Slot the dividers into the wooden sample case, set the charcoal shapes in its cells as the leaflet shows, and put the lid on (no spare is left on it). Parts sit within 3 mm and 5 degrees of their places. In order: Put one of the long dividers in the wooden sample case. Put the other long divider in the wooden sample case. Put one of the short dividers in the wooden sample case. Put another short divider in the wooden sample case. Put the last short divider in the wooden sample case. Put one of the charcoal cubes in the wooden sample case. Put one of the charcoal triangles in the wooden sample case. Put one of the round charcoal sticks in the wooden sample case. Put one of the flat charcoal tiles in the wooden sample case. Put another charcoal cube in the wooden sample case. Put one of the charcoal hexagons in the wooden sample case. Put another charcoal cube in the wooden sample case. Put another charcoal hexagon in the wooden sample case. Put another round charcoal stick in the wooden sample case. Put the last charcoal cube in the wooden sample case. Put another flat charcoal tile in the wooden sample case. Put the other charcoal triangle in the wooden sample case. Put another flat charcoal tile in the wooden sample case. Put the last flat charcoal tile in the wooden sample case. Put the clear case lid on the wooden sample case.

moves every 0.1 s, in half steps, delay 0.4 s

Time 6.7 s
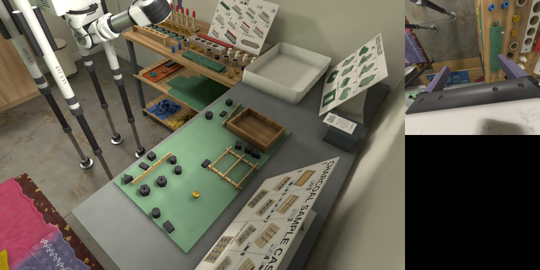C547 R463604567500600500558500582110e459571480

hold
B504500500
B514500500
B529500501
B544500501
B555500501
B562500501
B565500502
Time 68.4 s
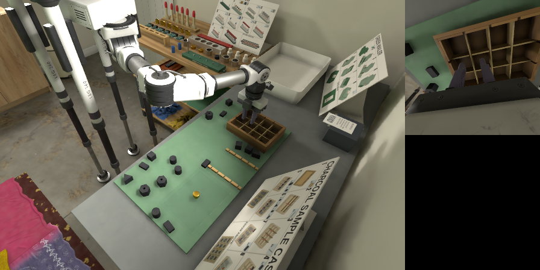C547 R552667438500600500572500431033e470601398

R467500422500462500500
R469508425500466500500
R471516431500468500500
R478524447500474500500
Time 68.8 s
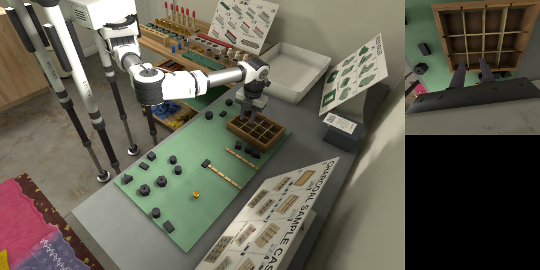C547 R547659427500600500585500447033e462597394

R486524466500482500500
R494516482
R497506493
R498500500500500500500
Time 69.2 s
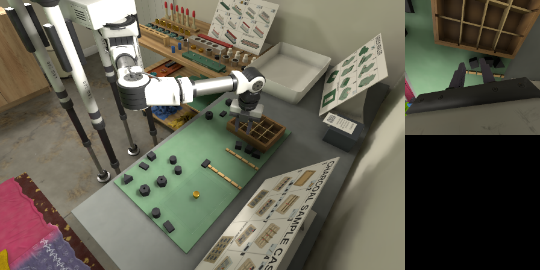C547 R541660412500600500595500469033e452598390

hold
R500502500
R500520500e502514500
R500536500500498500500e502526499
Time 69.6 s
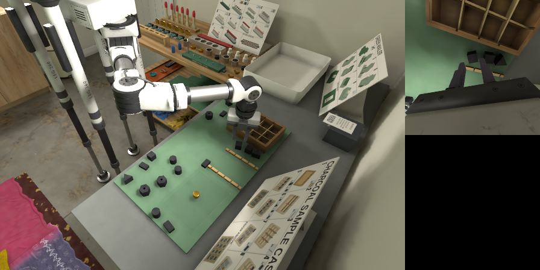C547 R539664407501600500597500477033e450600389

R500540500
R500530500
R500522502
hold
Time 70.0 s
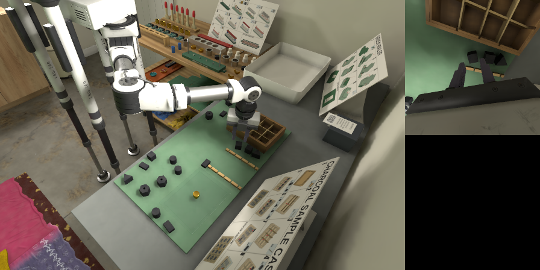C547 R539665407501600500597499477033e449601389

R500500500
hold
hold
hold
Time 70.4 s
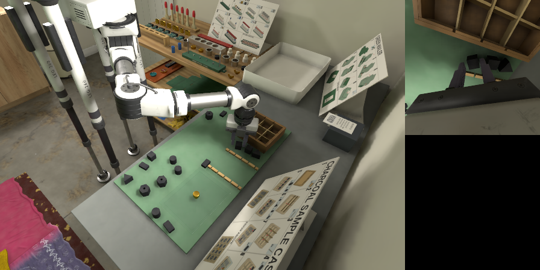C547 R539672407501600500598500478033e450605389

R500500500500500500490
hold
hold
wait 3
R500492500
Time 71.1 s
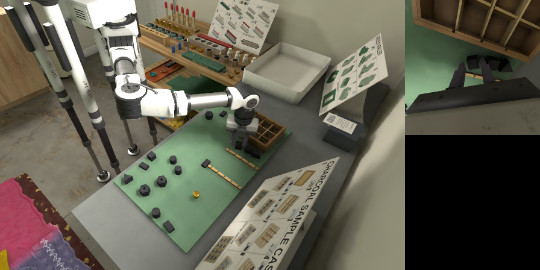C547 R539672407501600500598499478031e450605389

R500474500
R500454500
R500440500
R513436507500506500500
R535440517500516500500
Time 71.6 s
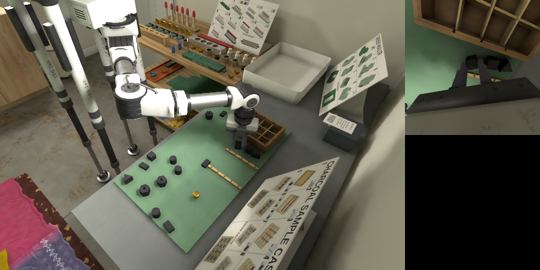C547 R539671407501600500598500478024e450605389

R559454530500526502500
R577472539500530500500
R586486545500532500500
R588496545500534500500
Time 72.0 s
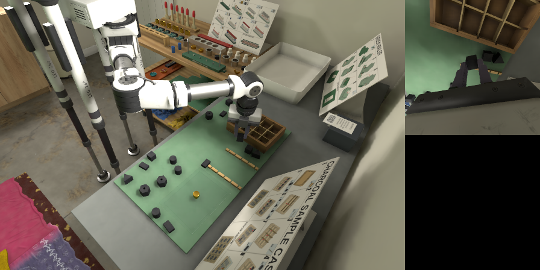C547 R540659408501600500597499475024e450599389

R588500545500534500500
R586506543499532498500
R577512539499528498500
R564520532500524500500
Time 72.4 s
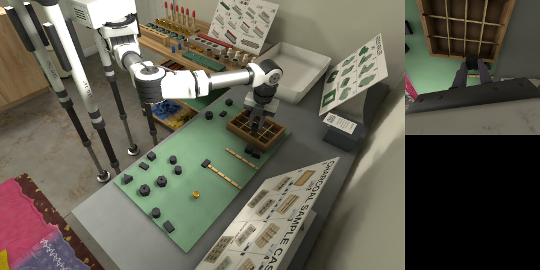C547 R556654416500600501589500455024e464596395

R546526521500520500500
R530528513499514498500
R517522508499508498500
hold
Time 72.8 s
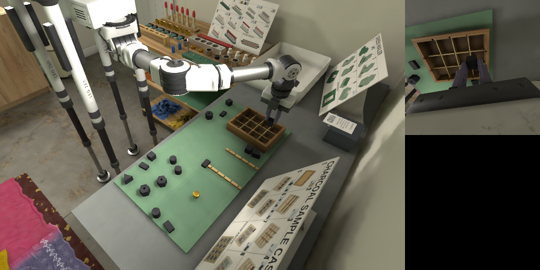C547 R572655424500600501578500437024e481597406

hold
hold
hold
hold
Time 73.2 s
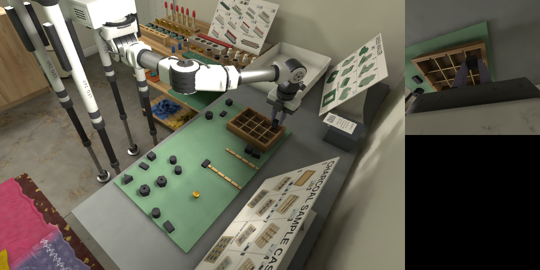C547 R578660427500600500572500430024e488599412

R500514498
R500528498
R498538500
R500536500
R502528499
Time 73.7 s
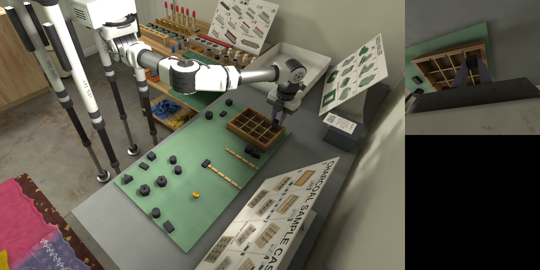C547 R578660427500600500572500430024e488600412

R503520497
R500514498
R500510500
hold
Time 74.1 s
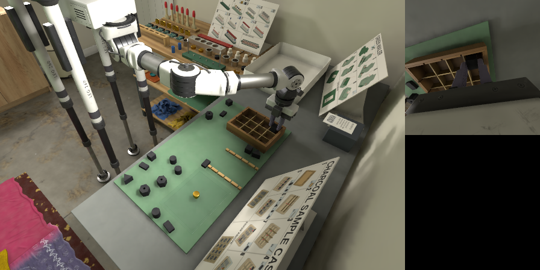C547 R578667427500600500572500430024e488603412

hold
hold
R500500500500500500503
hold
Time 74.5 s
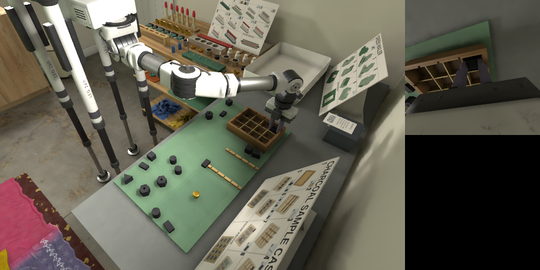C547 R578670427500600500572500430024e488605412

hold
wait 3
R500482498
R499464498500498500500
R491452488500486500500
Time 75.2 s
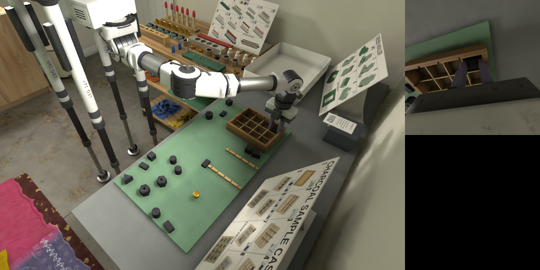C547 R578670427500600500572500430027e489605412

R481458475500474500500
R473468459500466500500
R466478453500462500500
R461488450500462500500
R461494450500462500500
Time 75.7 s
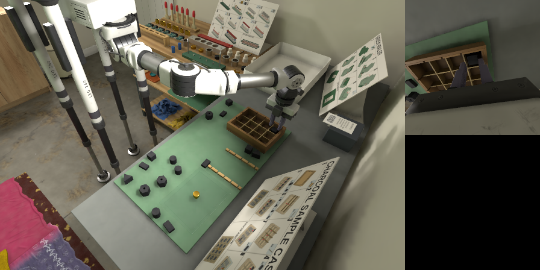C547 R578664426500600500574500433027e488602412

R461498448500464502500
R461498448500464502500
R461502448500462500500
R461504448500462500500
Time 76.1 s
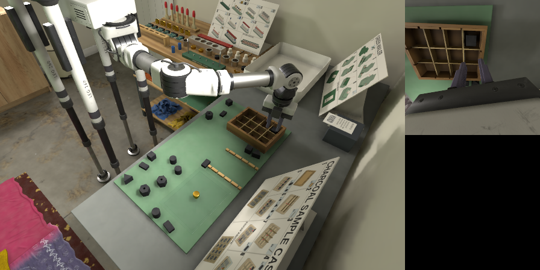C547 R571659417501600500589499454027e480599405

R463510450500464500500
R464516452500464500500
R470524460500470500500
R478524472500478502500
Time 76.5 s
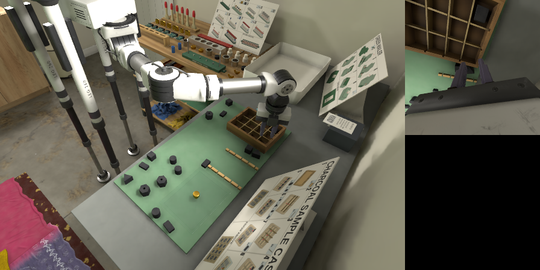C547 R563659406501600500598499479027e472599399

R489518485500488502500
hold
hold
hold
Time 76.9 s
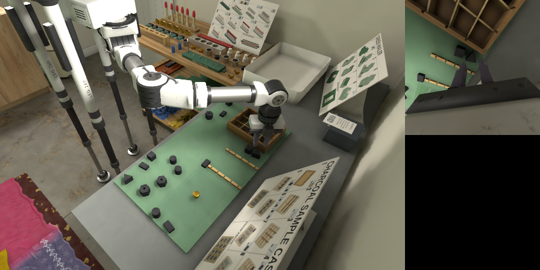C547 R556662397501600500600499503027e464600395

R500498502500500500510
hold
R500500500
hold
hold
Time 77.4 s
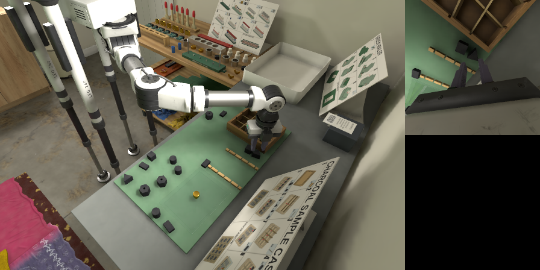C547 R555664395500600500600500509027e464602394

hold
R500504500
R500512500
R500518500
R500520500
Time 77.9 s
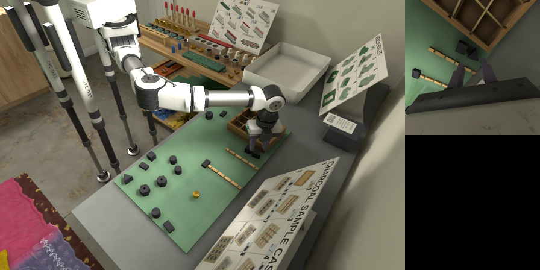C547 R555664395500600500600500509037e464601394

R500520500
R500520500
R500520500
R500518500
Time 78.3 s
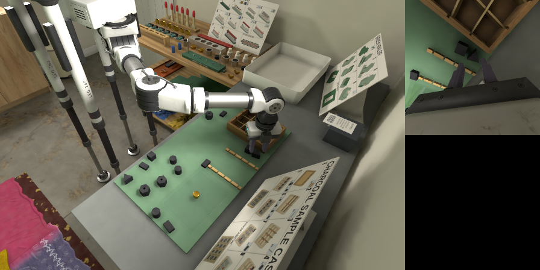C547 R555666395500600500600500509037e464602394

R500514500
hold
hold
hold
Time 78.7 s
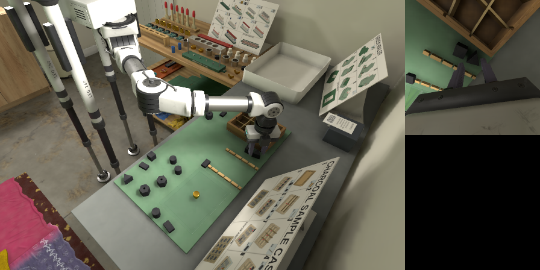C547 R555671395500600500600500509037e464605394

R500500500500500500488
hold
hold
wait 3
R500490500
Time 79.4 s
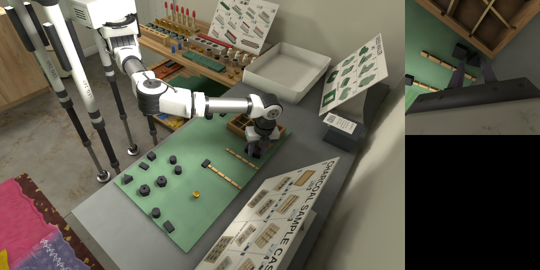C547 R555672395500600500600500509037e464605394

R500474502
R500454500
R502440500e496478501
R505436512500492500500
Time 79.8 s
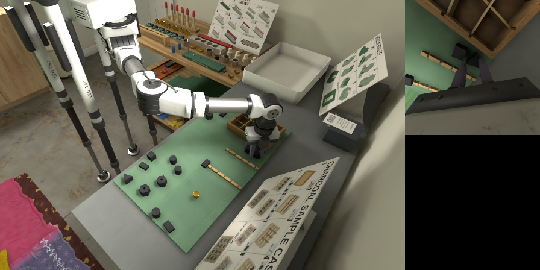C547 R555672395500600500600500509028e464605394

R514442534502478500500
R524454553500466500500
R529472567500462500500
R532486573500462500500
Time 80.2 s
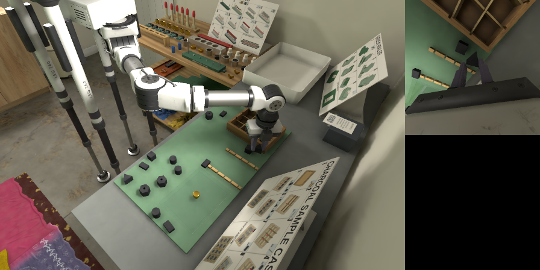C547 R555662395501600500600499509028e463602394

R533496576500462500500
R533500576500462500500
R533504576500462500500
R532508573500462500500
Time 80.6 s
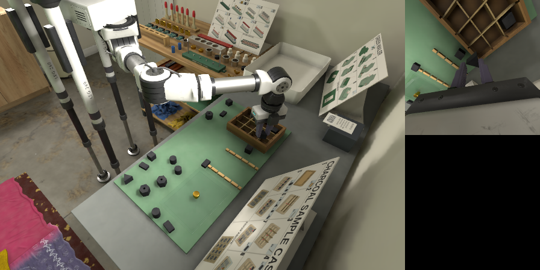C547 R560654406501600500595499532028e468598397

R531518569500464500500
R524526555500470500500
R517530539500478500500
R509522521500488500500
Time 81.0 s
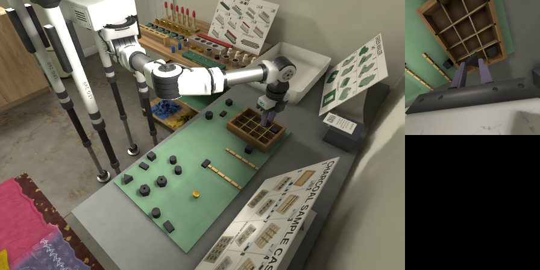C547 R566654422500600500583500556028e476598402

hold
R500502500
hold
hold
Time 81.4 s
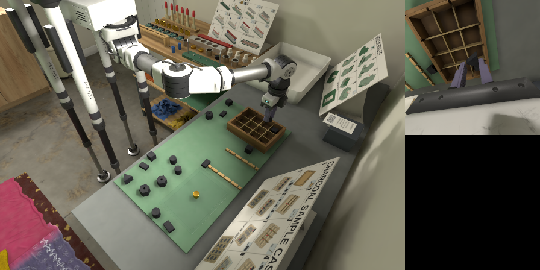C547 R571659432500600500570500571028e483600407

R500516498
R500530498
R500538498
R500534500
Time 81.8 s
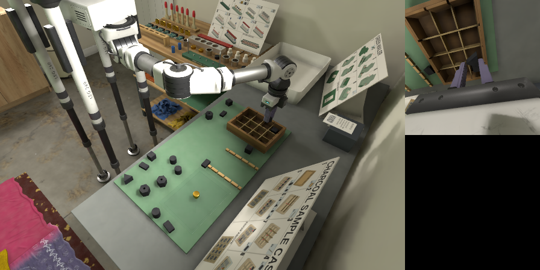C547 R571660432500600500570500571028e483601408

R500528500
R500520500
R500514500
R500510500
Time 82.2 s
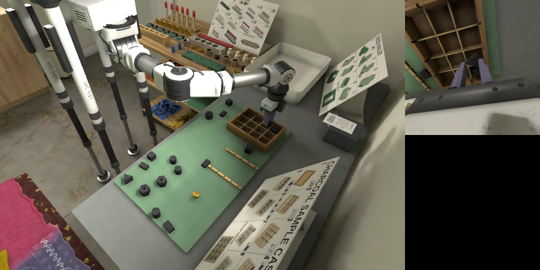C547 R571666432500600500570500571028e483603408

hold
hold
hold
R500500500500500500503
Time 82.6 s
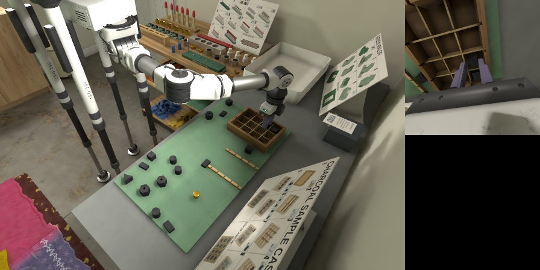C547 R571669432500600500570500571028e483605408

hold
hold
hold
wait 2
R500482500
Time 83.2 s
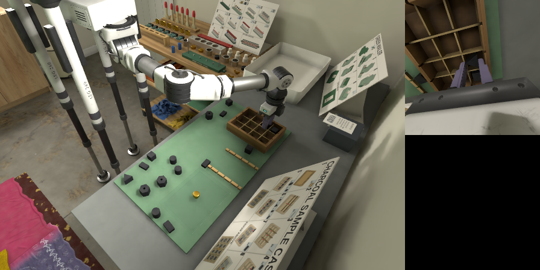C547 R571670432500600500570500571030e483606408

R498462500
R483448494
R465446483
R437454471500502500500
R415470459
R402486454502504500500
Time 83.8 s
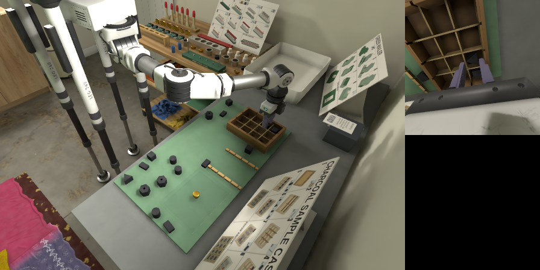C547 R571666432500600500570500571031e483604407

R400496454
R398500453
R398500453500502502500
R399500451500504502500e397506465
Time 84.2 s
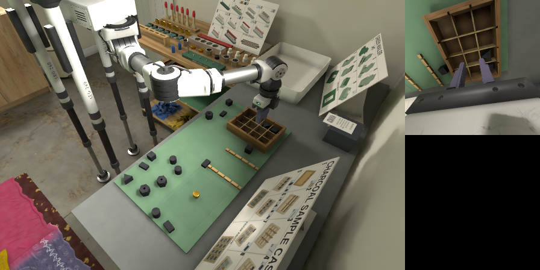C547 R560657427501600500571500571031e472599400

R399500451e396508471
R398502453e392502479
R396502453500502502500e392498487
R398502453500504502500
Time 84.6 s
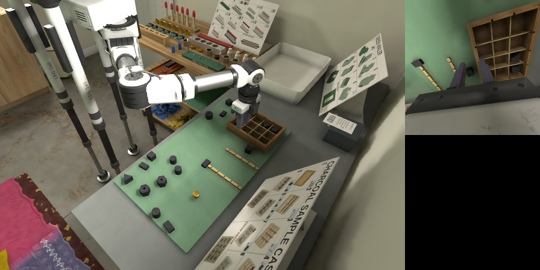C547 R539657417501600500572499570031e452597390

R398500453
R398500453502502500500
R399500451502502500500
R400502452500504502500
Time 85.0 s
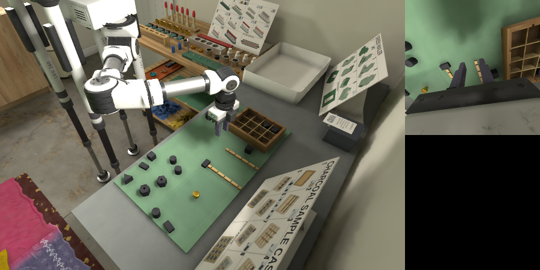C547 R518657408501600500573500568031e430598386

R402504454
R413514461500502502500
R428526466
R450534476500502500500
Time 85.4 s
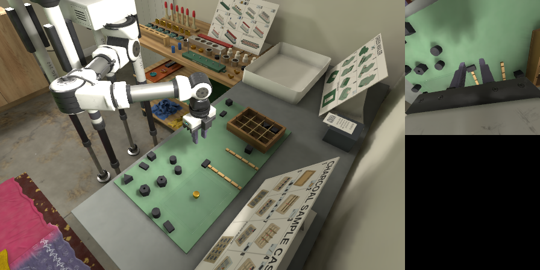C547 R498657398501600500574499567031e407599387

R469532484
R487520495
hold
hold
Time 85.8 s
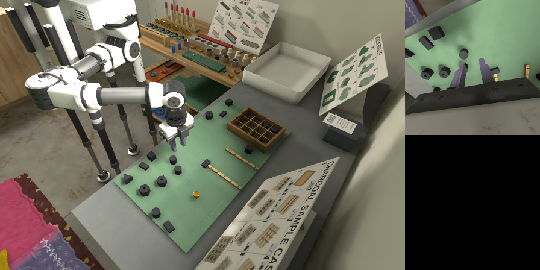C547 R480659390500600500575500566031e389600392

R500500500
R500500500500500500505
hold
hold
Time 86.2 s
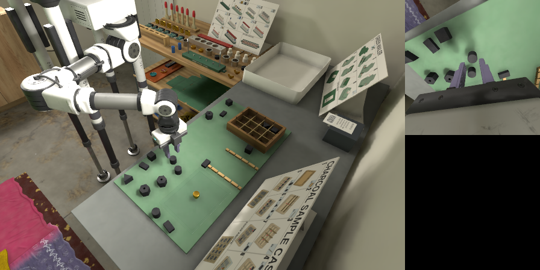C547 R476664388501600499576500565031e385602394

hold
hold
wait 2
R500508500
R500516498
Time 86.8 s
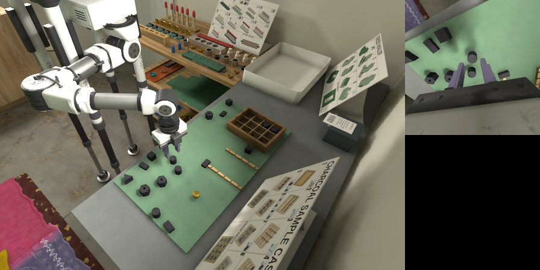C547 R476664388501600499576500565036e385602394

R500520498
R500518498
R500520500
R500520500
R500520500
R500518500
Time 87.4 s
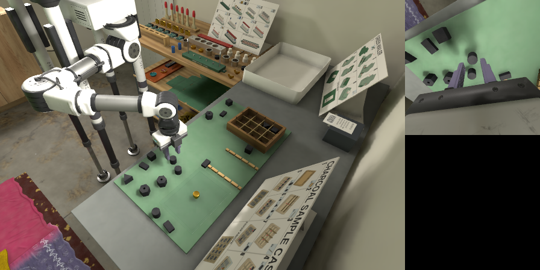C547 R476666388501600500576500565036e385603394

hold
R500504500
hold
hold
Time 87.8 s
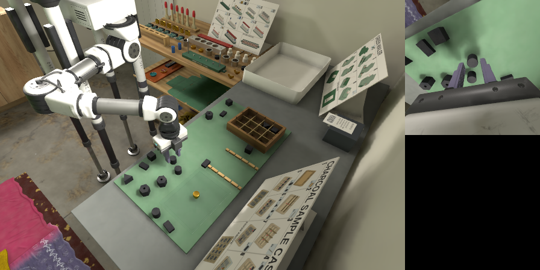C547 R476670388501600500576500565036e385605394

R500500500500500500487
hold
hold
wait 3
R500490500
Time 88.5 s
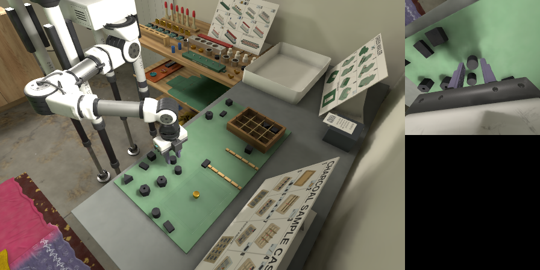C547 R476672388501600499576500565036e385606394

R500474500
R500454500
R500440500e498476501
R513432507500504500500
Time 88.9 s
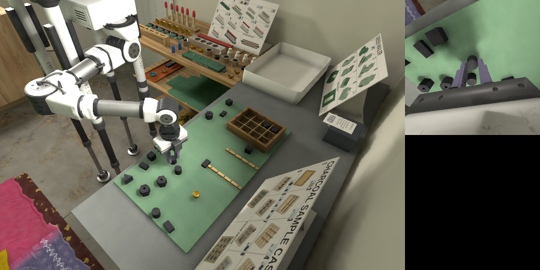C547 R476672388501600500576500565025e385606394

R532432520500514500500
R556444534502522500500
R575464547502526500500
R588482554500528500500
